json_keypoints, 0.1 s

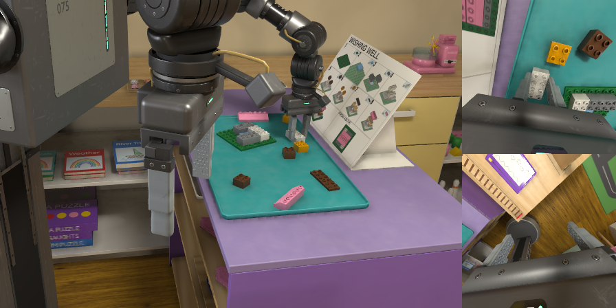R 451 -368 1150, 0 0 -100, 0 -100 0, 110. L 461 599 808, 0 0 -100, -79 -61 0, 30. Base. Camera 610 -820 1437, -21 87 -45, 96 26 5
{"right": {"points": [450.8, -367.8, 1270.3, 450.8, -302.8, 1150.3, 450.8, -432.8, 1150.3]}, "left": {"points": [461.8, 598.7, 928.0, 441.5, 583.3, 808.0, 481.4, 614.1, 807.9]}, "base": [0.0, 0.0, 0.000]}

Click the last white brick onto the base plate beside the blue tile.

{"right": {"points": [450.9, -367.7, 1270.3, 450.8, -302.7, 1150.3, 450.8, -432.7, 1150.3]}, "left": {"points": [460.7, 598.0, 936.8, 444.5, 585.5, 816.8, 476.4, 610.5, 816.7]}}
